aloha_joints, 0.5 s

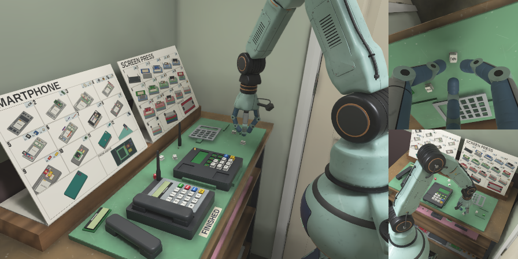R joints 40 21 122 9 32 -86, 299 -261 71, 0 0 -100, 78 62 0, 24, tips 0 -20 147, 17 10 147, -17 10 147. Torso joints 282. Base. Camera 159 755 526, 29 -86 -41, -95 -32 2
[0.695, 0.362, 2.127, 0.161, 0.557, -1.499, 0.17, 0.000, -0.020, 0.147, 0.017, 0.010, 0.147, -0.017, 0.010, 0.147, 0.282, 0.000, 0.000, 0.000]

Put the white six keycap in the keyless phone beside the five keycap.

[0.688, 0.431, 2.134, 0.181, 0.482, -1.524, 0.17, 0.000, -0.020, 0.147, 0.017, 0.010, 0.147, -0.017, 0.010, 0.147, 0.282, 0.000, 0.000, 0.000]
